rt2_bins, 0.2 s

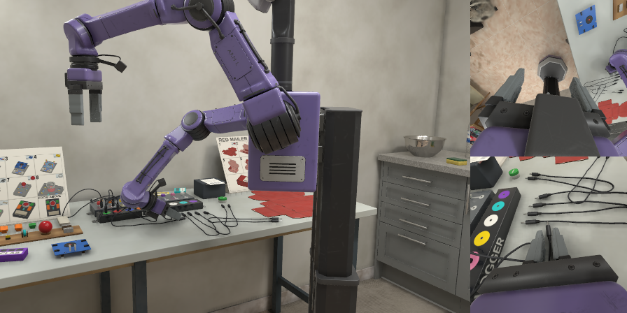R 431 -354 26, -60 -60 -53, -70 71 0, 19. L 537 151 429, 0 0 -100, 0 -100 0, 94. Base. Camera 79 1150 503, 8 -98 -16, -100 -8 1

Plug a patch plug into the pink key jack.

0 127 127 126 128 128 128 204 128 128 128 128 128 128 0 128 128 128
